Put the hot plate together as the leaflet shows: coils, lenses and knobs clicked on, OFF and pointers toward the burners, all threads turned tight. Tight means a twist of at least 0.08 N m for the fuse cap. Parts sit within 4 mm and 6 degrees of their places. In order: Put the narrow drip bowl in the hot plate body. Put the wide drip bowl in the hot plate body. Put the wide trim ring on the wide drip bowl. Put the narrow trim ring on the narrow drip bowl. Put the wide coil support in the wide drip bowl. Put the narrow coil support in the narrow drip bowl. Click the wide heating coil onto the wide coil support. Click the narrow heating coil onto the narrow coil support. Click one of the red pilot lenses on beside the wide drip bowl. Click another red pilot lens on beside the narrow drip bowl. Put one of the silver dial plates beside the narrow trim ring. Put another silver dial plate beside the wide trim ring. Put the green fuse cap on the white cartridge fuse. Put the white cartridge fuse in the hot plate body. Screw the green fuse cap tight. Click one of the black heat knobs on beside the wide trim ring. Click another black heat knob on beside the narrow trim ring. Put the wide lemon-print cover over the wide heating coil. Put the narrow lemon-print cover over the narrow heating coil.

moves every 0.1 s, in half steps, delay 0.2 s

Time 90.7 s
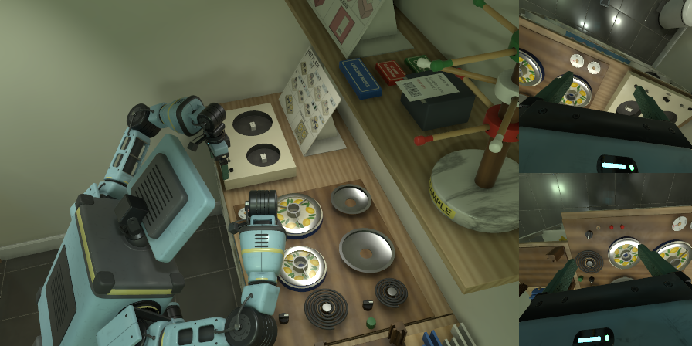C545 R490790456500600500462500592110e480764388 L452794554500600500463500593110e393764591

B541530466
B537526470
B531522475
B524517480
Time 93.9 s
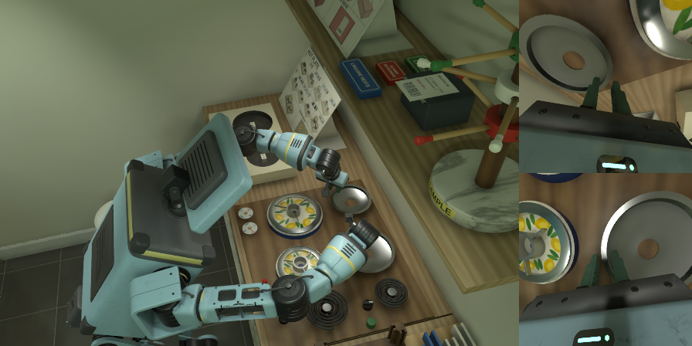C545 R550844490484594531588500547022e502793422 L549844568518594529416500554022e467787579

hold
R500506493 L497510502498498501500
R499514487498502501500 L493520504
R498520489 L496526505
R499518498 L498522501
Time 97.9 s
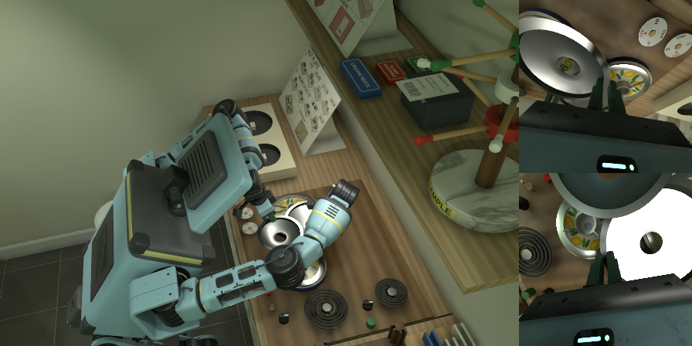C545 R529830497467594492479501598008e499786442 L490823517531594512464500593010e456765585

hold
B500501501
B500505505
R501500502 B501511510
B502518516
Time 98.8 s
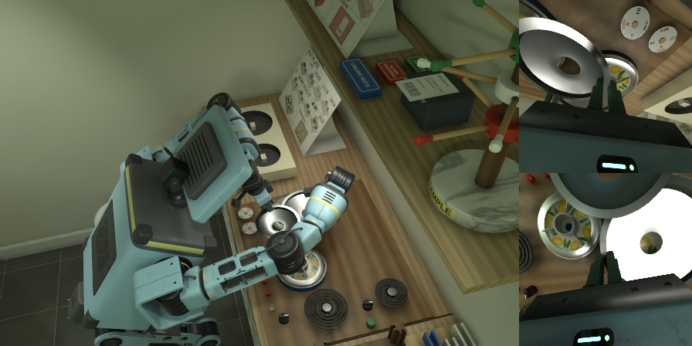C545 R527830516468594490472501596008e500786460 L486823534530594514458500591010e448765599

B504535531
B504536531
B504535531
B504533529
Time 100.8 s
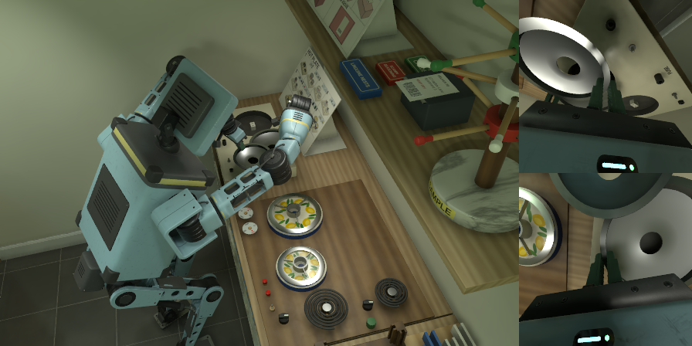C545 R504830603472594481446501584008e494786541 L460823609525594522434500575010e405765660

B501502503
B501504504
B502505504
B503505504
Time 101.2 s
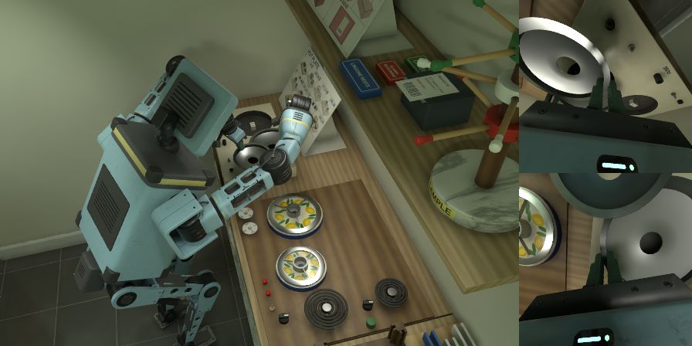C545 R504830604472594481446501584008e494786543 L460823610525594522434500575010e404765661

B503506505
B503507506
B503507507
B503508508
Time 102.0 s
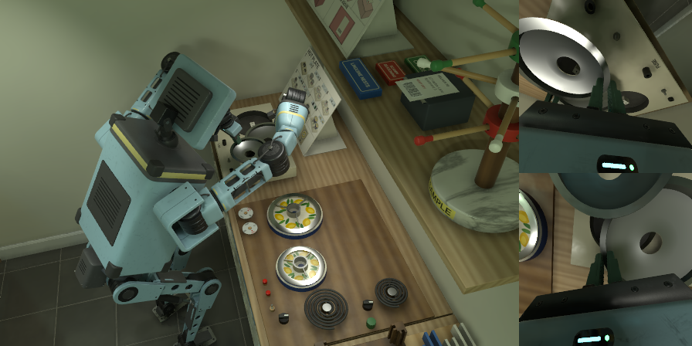C545 R500830616473594480442501582008e493786554 L456823619524594523431500572010e398765668

B504510509
B504510509
B504510509
B504510509
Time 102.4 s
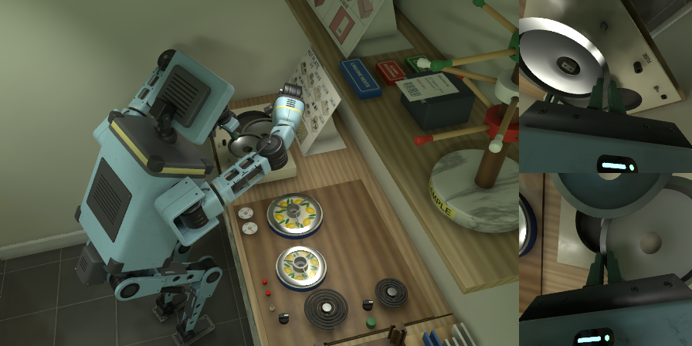C545 R497830624473594479440501580008e491786562 L452823626524594524429500570010e394765674

B504510509
B504509509
B504509509
B504509509
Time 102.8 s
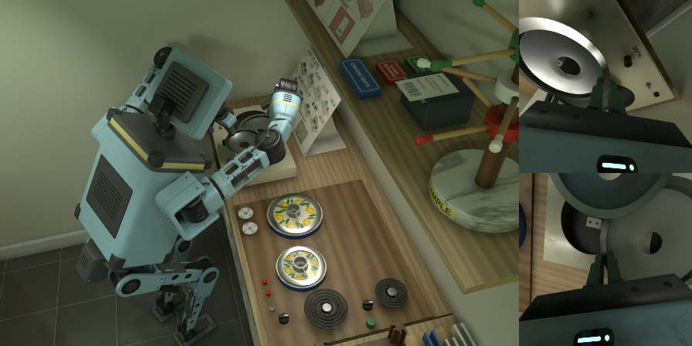C545 R494830631474594478438501579008e490786569 L449823633523594524427500569010e389765679

B504509509
B504509508
B504508507
B503508507
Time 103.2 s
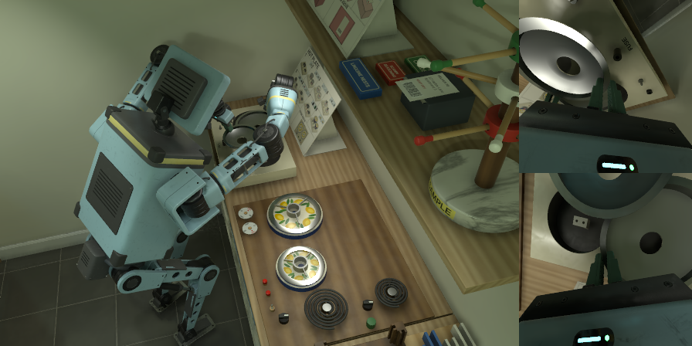C545 R490830639474594478436501577008e488786577 L446823639522594525425500567010e385765683

B503507507
B502506506
B502505505
B502505504
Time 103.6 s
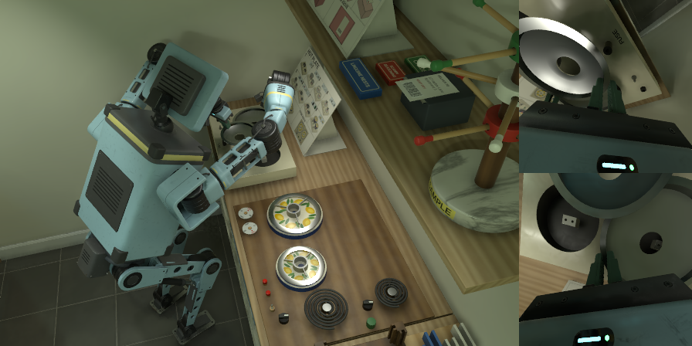C545 R488830644475594477435501576008e487786582 L443823644522594525424500565010e381765687

B502504503
L500500500 B501503503
B501502502
hold
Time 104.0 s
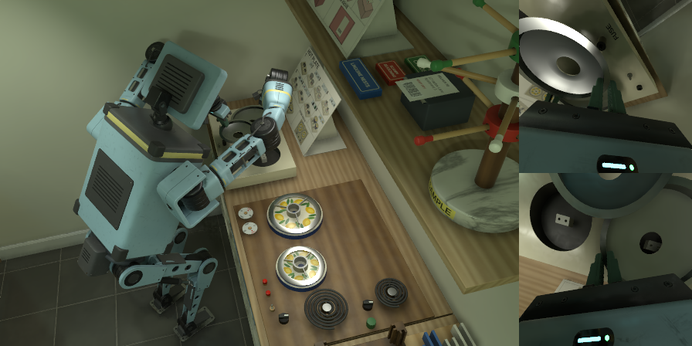C545 R486830648475594477434501575008e486786585 L442823646521594526423500564010e379765689

hold
hold
hold
hold
hold
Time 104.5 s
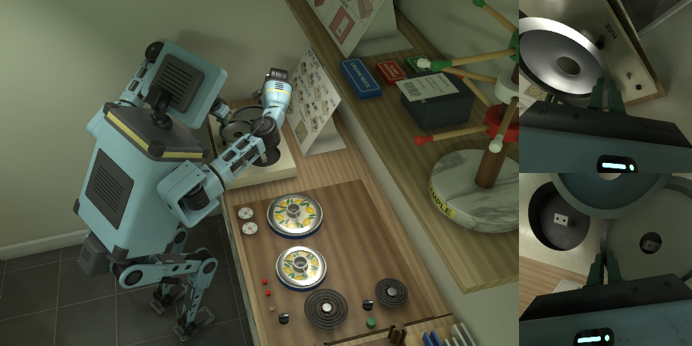C545 R486830648475594477434501575008e486786586 L442823646521594526423500564010e379765689

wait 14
R491488508500510500500 L511500484500506500500
R477482516501522502500 L526500466499510498500
R464490526501538502500 L536500451499514498500
R458506532501548502500 L538500447499516498500
R462512530501544502500 L532500456499514498500
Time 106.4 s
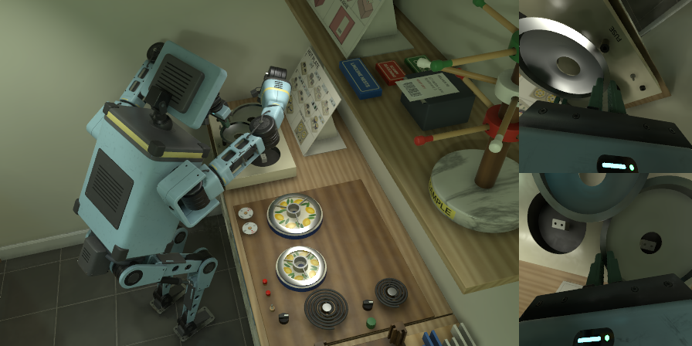C545 R483828650473594480443501582008e485786586 L445823642523594524426500568010e385765685

R473510521503534501500 L523500468499510498500
R484504512503518501500 L511498484
L504498495
hold
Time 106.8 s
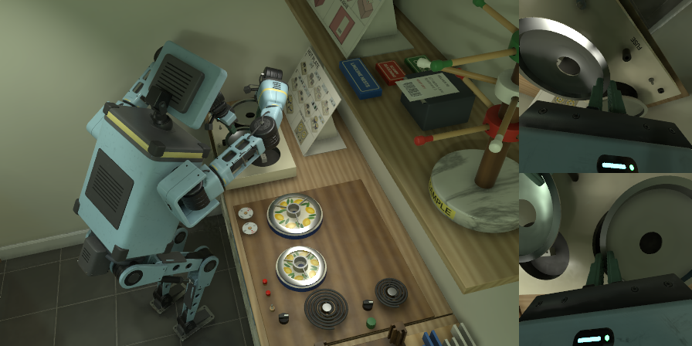C545 R476830656468594490469500595008e486787586 L452823633526594522433501574010e390766681

L500500500
hold
B497495501
B492487502
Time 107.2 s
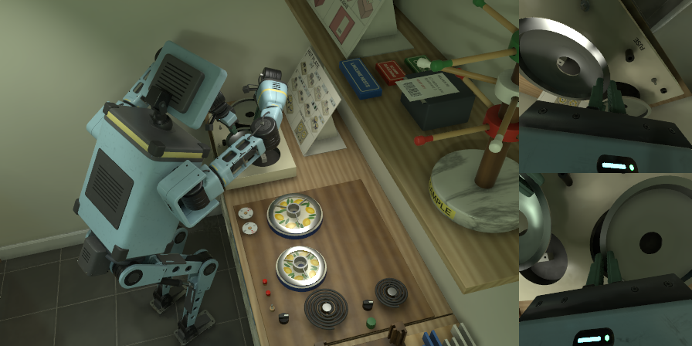C545 R476830656468594490469500595008e486787586 L452823633526594522433501574010e390766681

B488479502
B485473503
B484472503
B485474503
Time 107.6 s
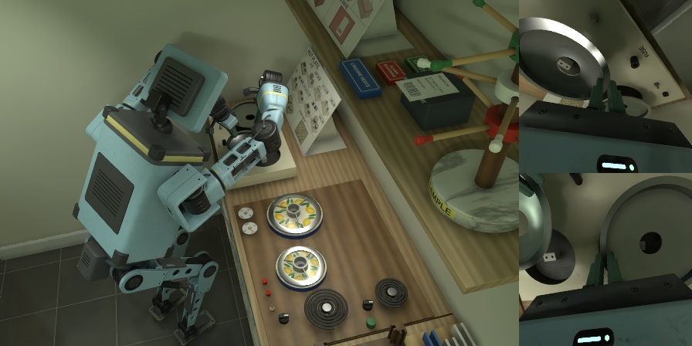C545 R477830648468594490469500595008e488787578 L453823625526594522433501574010e392766672

B488480502
B494489502
hold
hold
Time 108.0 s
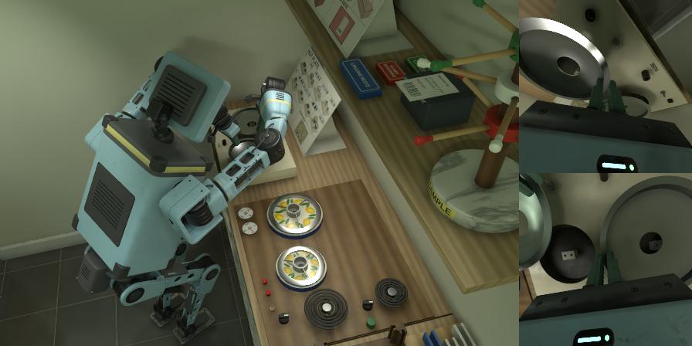C545 R479830638468594490468499595008e490787568 L455823615525594523432501573010e393766662

hold
hold
hold
hold
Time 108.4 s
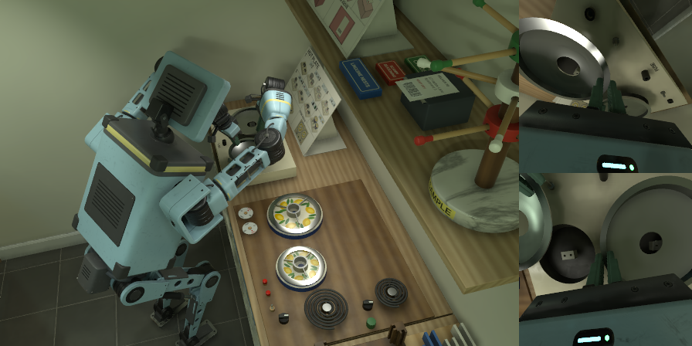C545 R478830639468594489468500595008e490787569 L455823616525594522432501573010e393766663

hold
hold
hold
R491488505500506500500 L515504514
R482478513501516502500 L532510530
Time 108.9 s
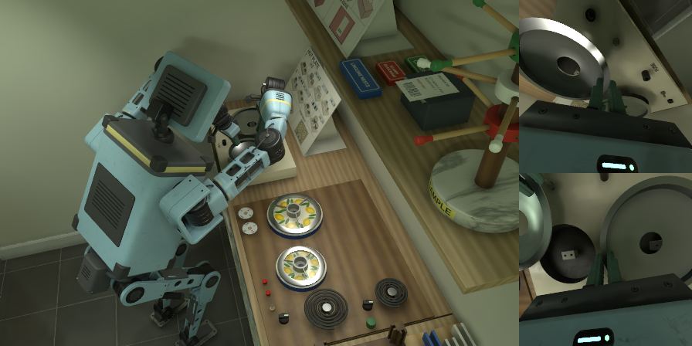C545 R479830639468594489468500595008e490787569 L455823616525594522432501573010e393766663

R472482524503532501500 L546516542
R465496528503546501500 L553520550
R467506527501548502500 L550524545
R474512523501540502500 L540526536
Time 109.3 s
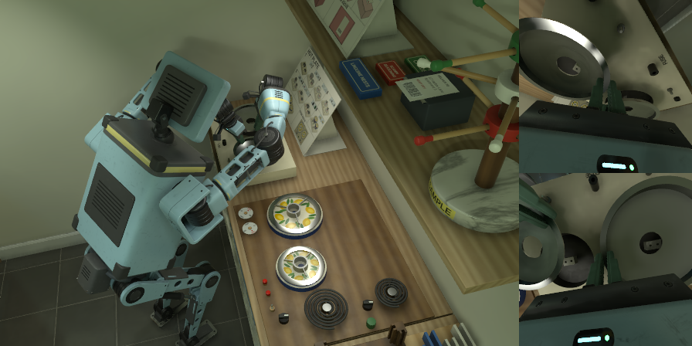C545 R474827642467594496485499599008e490785569 L462826623525594522432501573010e394770664

R481524516501524502500 L524530521
R488534507 L508532509
R492526502 L502522503500502500500
hold
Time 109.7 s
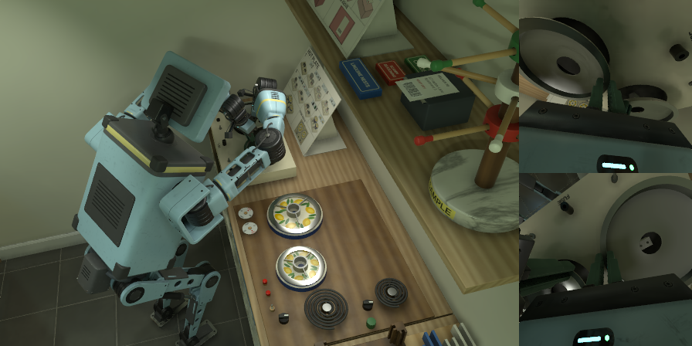C545 R469831646465594504509499600008e491788568 L469832629526594522432501573010e396775665

hold
hold
L502498499
hold
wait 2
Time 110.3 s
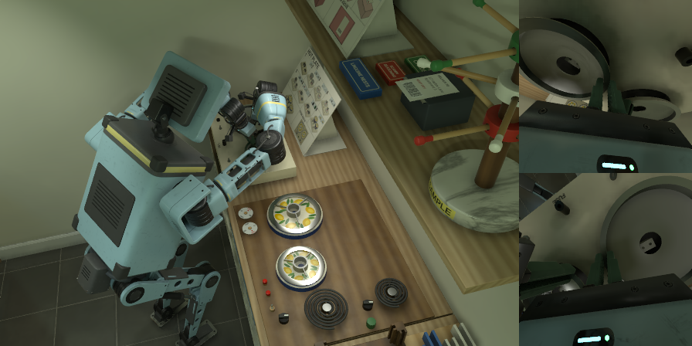C545 R469833647464593504508499600008e491788569 L469834629526594522432501574010e396776665

R502506499503502493500 L500506504
R503514498504502491500 L500514507499500505500
R503516498503502493500 L500518507499500505500
R501516497 L501516506
R499514498 L500516504
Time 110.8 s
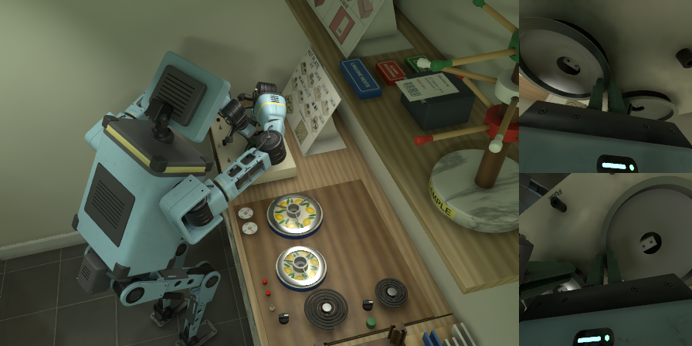C545 R470836646467594504509499600008e491789568 L469836630525594524432500574010e397777665

R499514498 L500514504
R497514499 L500516504e498504504
R499514498 L500514504
L500510504
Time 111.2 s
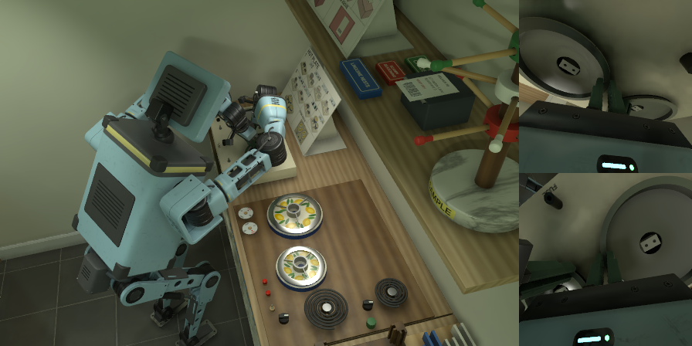C545 R470839646467594504510500600008e491790568 L469839630525594524433500574010e397778665

hold
hold
R499500498503500498510 L500500504498500504510
L500498504497500502508
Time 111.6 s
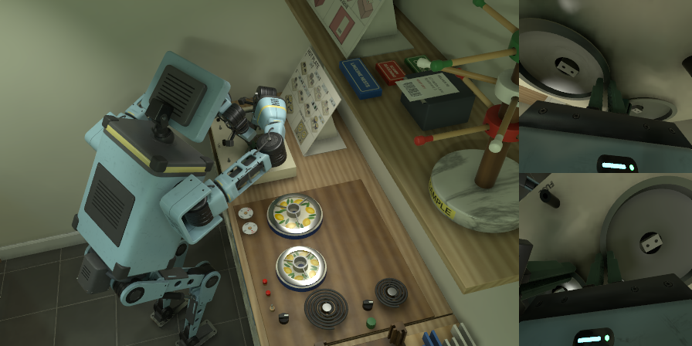C545 R470840647467594504510500599008e491791568 L469840630525594523432500574010e397778665

hold
R499498498 L500498504
R499484498 L500486504
R501468495 L500474504
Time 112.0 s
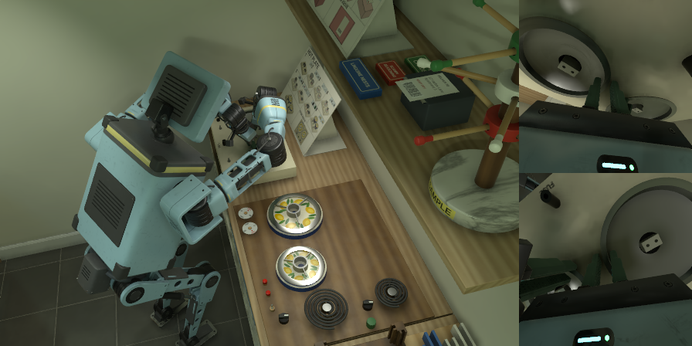C545 R470839647467594504510500599018e491791568 L469840630526594523433500574018e397778665

R520466474e521474469 L494472510494498506500
R543476451 L486478520491494508500
R557486436 L477496535485486514500
R560494432505498497500 L468514544478480518500
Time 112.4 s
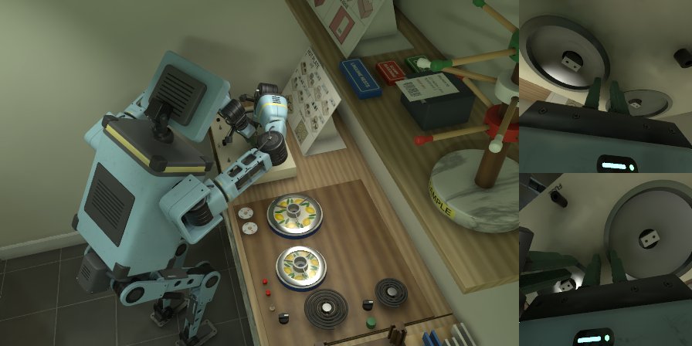C545 R474834642467594504510500599018e494787564 L468834630524594523432499574018e396774665

R552498450 L471516529480484517500
R535500465 L477510521488488512500
R517500481 L486504511494494506500
R506500494
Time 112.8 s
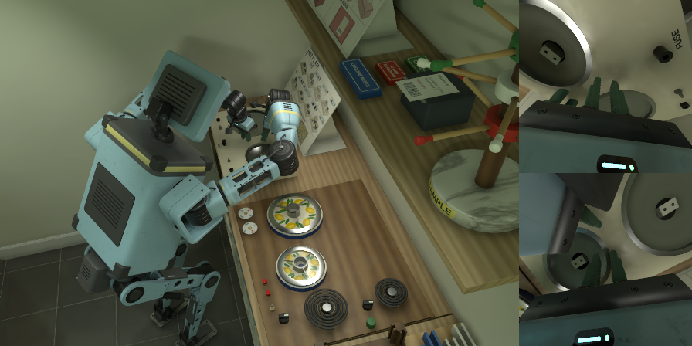C545 R484833631468595505510498599018e502787552 L462837638511598514424500565018e391778670

L500500500
hold
hold
hold
B499499495
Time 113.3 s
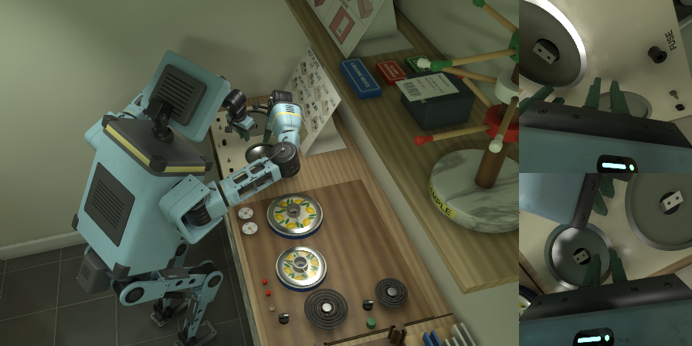C545 R485833630468595505510498600018e502787551 L462837638510599513424500565018e391779671

B497494482
B495488464
B492482449
B490480441
B490480440
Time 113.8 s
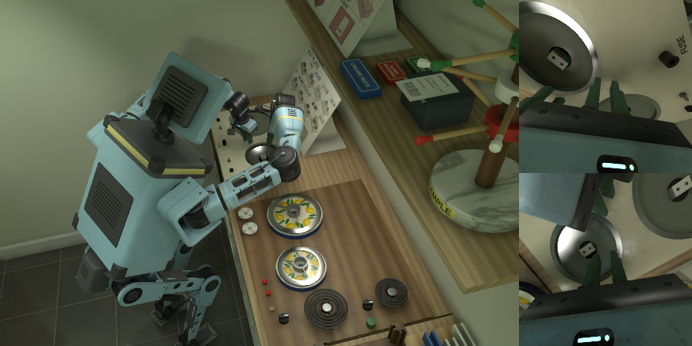C545 R492833618469595507517498599018e504787534 L469837628512599512428500570018e404779663

B492482447
B494487461
B497493479
B499496489
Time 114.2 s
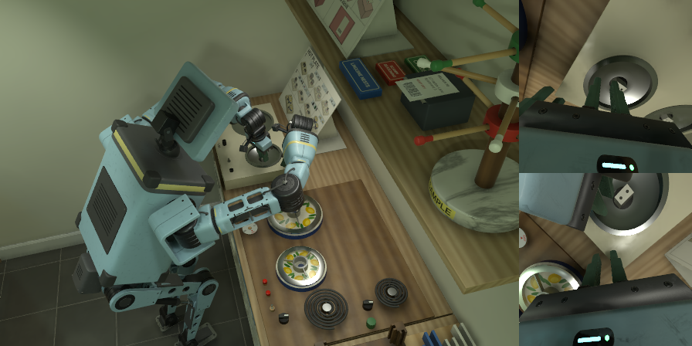C545 R505833587471595513533497594018e503787505 L484837601513599510441499581018e425779648

L499500505 B499494481
B498487464
B497481448
B496477440
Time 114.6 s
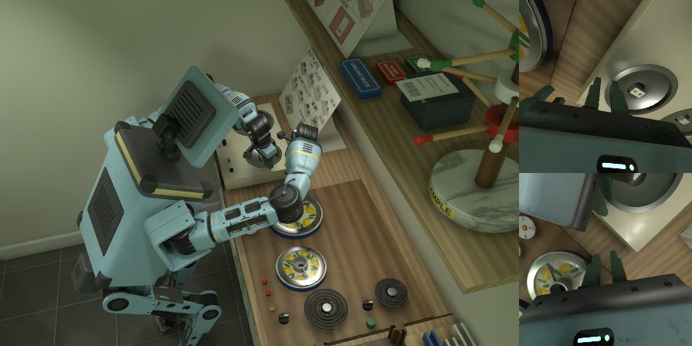C545 R508833578471595514538498592018e501787493 L489837593514599509446500584018e433779642

B496477440
B496481448
B497486462
B499493481
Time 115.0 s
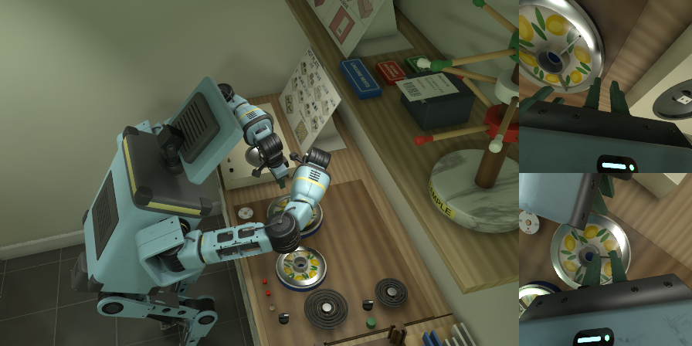C545 R517833544474595519554497584018e496787463 L500837562515599507461500592018e453779621

hold
hold
hold
hold
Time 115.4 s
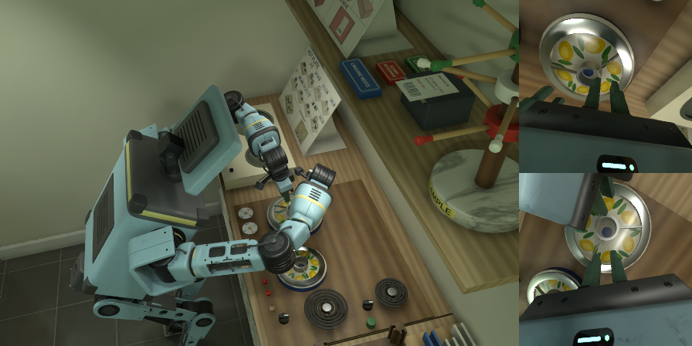C545 R518833534475595521558497581018e494787457 L502837553515599506466500594018e457779617

hold
hold
hold
R499504468495492491511 L497502514497494507511
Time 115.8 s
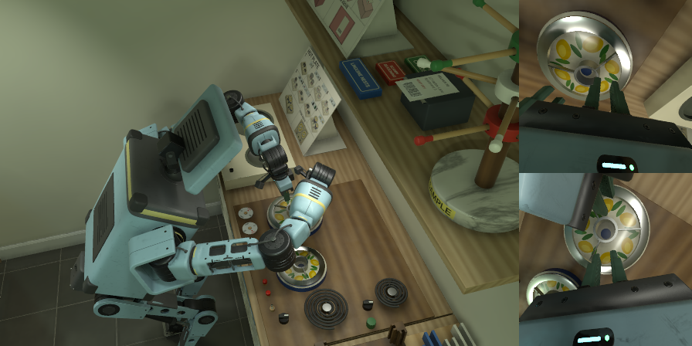C545 R518833535475595520558498581018e494787457 L502837553516599506466500594018e457779617

R500510433490482483500 L493506527495490512500
R503514403487474478500 L491508536493486516500
R503516389484470473500 L489510537491484517500
R505518390483470471500e478490416 L492516533492486514500
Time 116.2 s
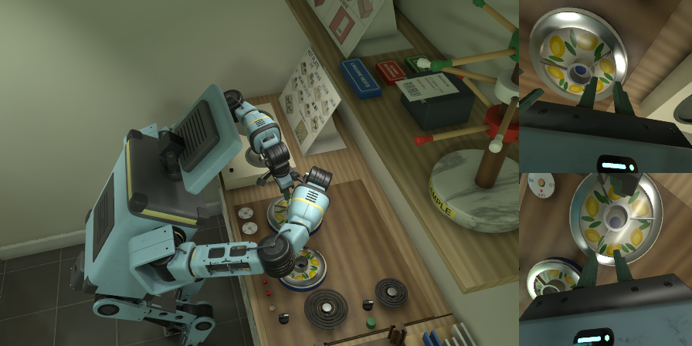C545 R518835522483598512548497588029e493786448 L501838558508600504460500592029e456780620

R502520406485472474500e476488428 L495522524494490510500
R501530439491482485500e484500454 L497526511
R500538469 L498526504
R501526490 L500516500
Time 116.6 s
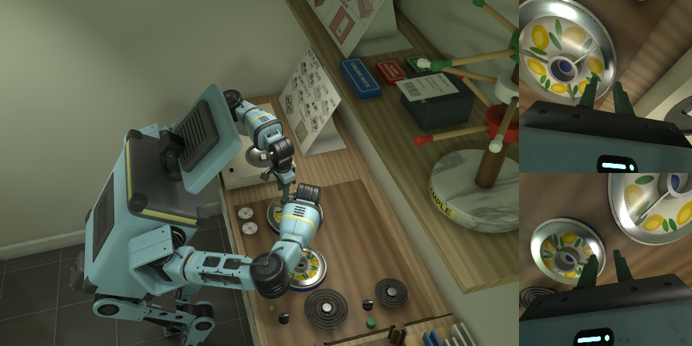C545 R518840503500600501530499595029e488785432 L499842563500600500453500588029e454785625

L501506502
R498502501
hold
hold
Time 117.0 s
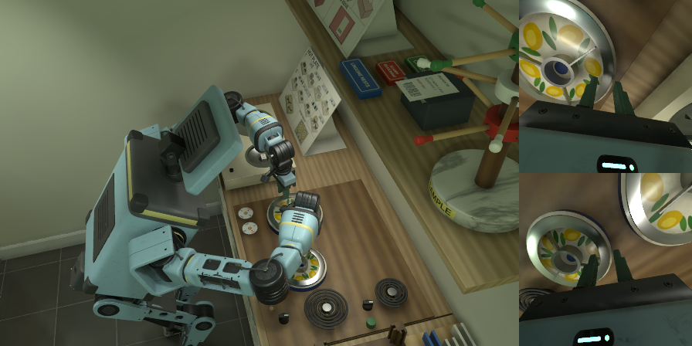C545 R518844501500600500530500595029e488787431 L499844563500600500453500588029e455786625

hold
R497510499 L497510502
R496520498 L496520505
R499524498497498499500 L498524504
R500520500 L498520501
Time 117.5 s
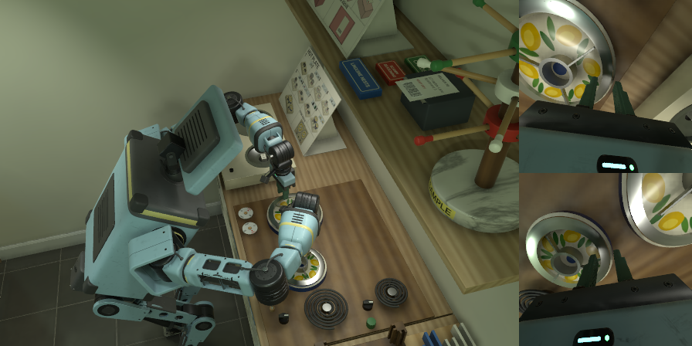C545 R517846501500600500530500595029e488788431 L499846564500600500453500588029e454787626

R498512501500500500500 L500510500
hold
L500500500
hold
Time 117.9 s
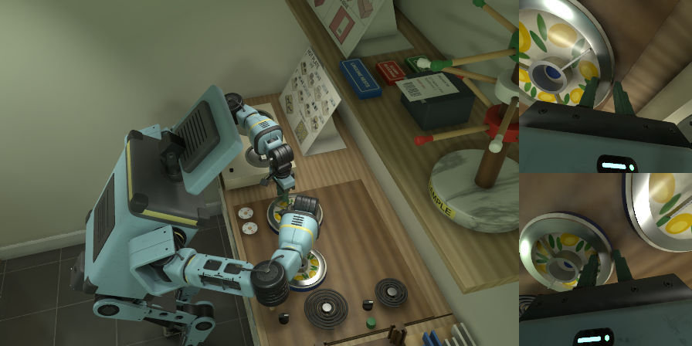C545 R517849501500600500529500596029e488789431 L499849564500600500453500588029e455788626

R500500500500500500471 L500500500501500502471
hold
hold
hold
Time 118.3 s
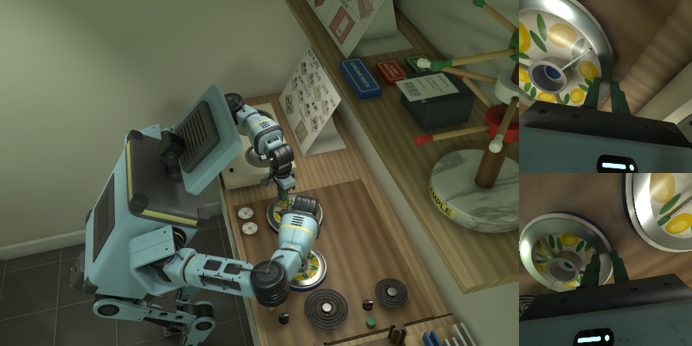C545 R517849501500600500529500596017e488789431 L499849564499600500453500588017e455788626

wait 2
L495498496e499490498
R500496500 L491494493
R500480500 L494480494
R500464500 L497466499
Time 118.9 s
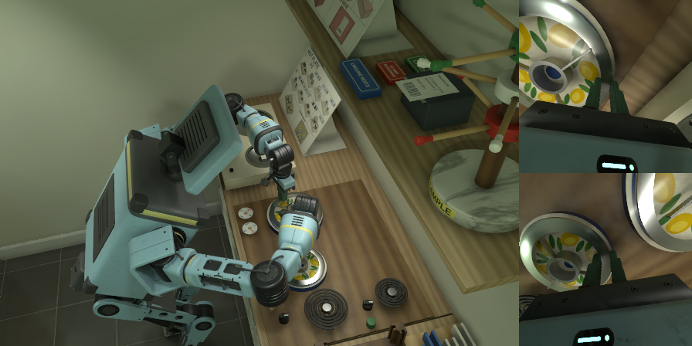C545 R517848501500600500529500596017e488788431 L498849564499600500453500588017e455787625

R499450510 L501452502
R495448524500496500500 L503452510
R487462557500488500500 L514462538499492498500
R482476587500482500500 L523472563500482500500
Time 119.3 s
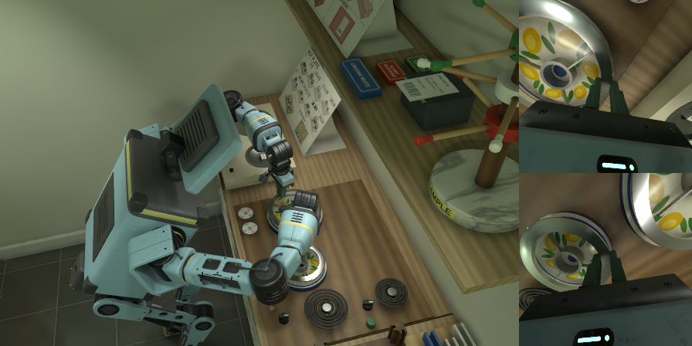C545 R517840502500600500529500596017e488784433 L498841563499600500453499588017e454783626

R482486587500484500500 L525484566500480500500
R487490564500488500500 L519490552500486500500
R492496530 L511496526
L504498507
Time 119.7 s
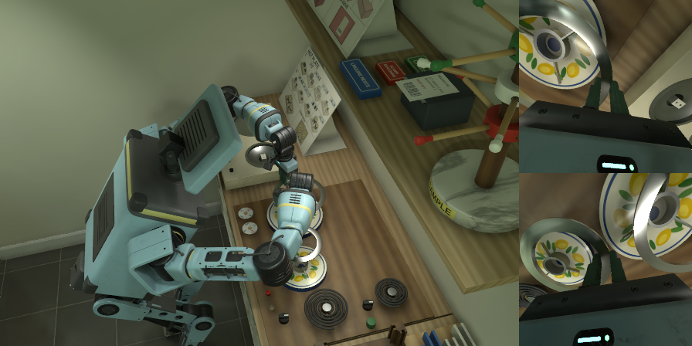C545 R514835519500600500518500598017e492782447 L502836575499600500443500583017e450782631

R500500500
hold
hold
B500501501
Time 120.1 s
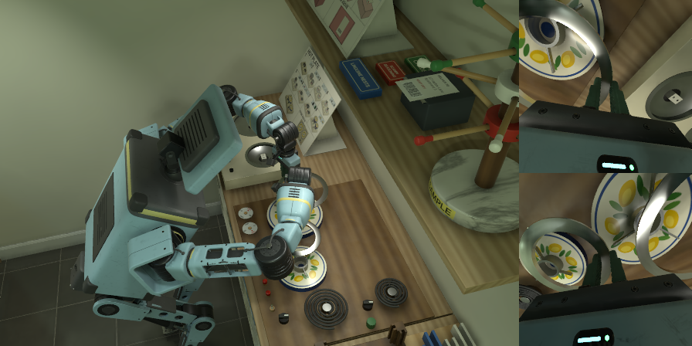C545 R514835521500600500517500599017e492782448 L503836577499600500443499582017e450782631

B500504510
B501510527
B502516545
B502521556
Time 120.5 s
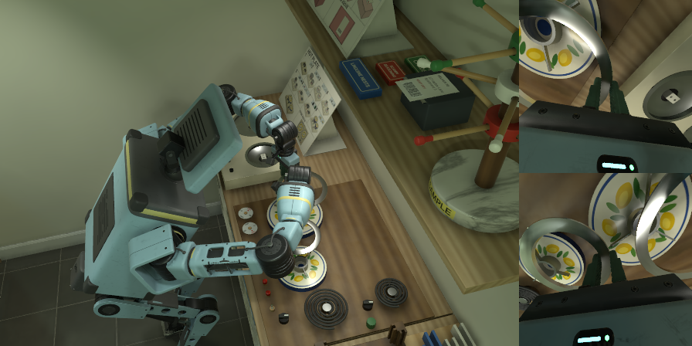C545 R513835527500600500513500599017e494783454 L501835583499600501440499580017e446782635

B502523561
B501522558
B501517548
B501511532
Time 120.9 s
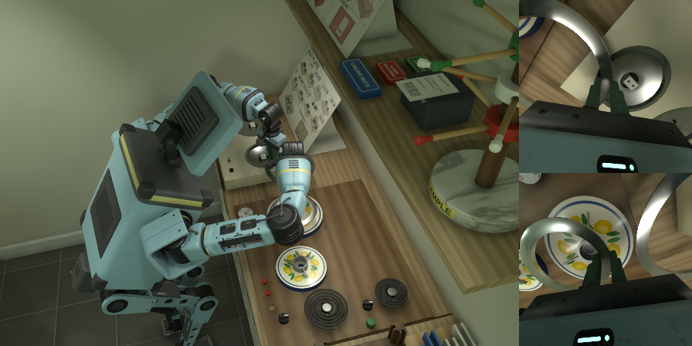C545 R508835560500600500496500600017e502782484 L486836613500600500427500568017e423782655

B501505515
B501504512
B503509526
B506516544
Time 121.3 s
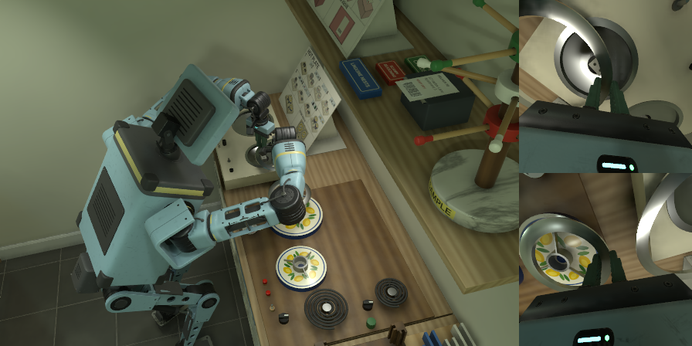C545 R504835572500600500489500599017e503782496 L479836624499600500422499563017e413782661

B508521557
B508522561
B507520558
B506516546
